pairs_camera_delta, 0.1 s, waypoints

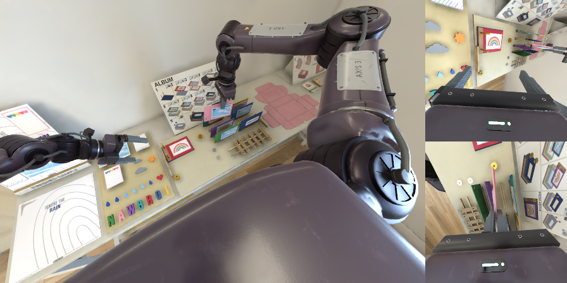R 46 -173 677, -6 55 83, -37 -79 49, 5. L -299 37 568, 61 8 79, 61 -68 -41, 110. Base. Head -31 58. Camera 699, 0 -53 -85

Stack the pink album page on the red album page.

R: position x=-8 y=+34 z=-17 rotation rx=-12.3 ry=+7.7 rz=+17.9 grip=-5 | L: position x=+53 y=-26 z=+16 rotation rx=-0.3 ry=-0.2 rz=-0.4 | base forward=+0 left=+0 turn_left=+0.0 | head pan=+0.7 tilt=-0.2
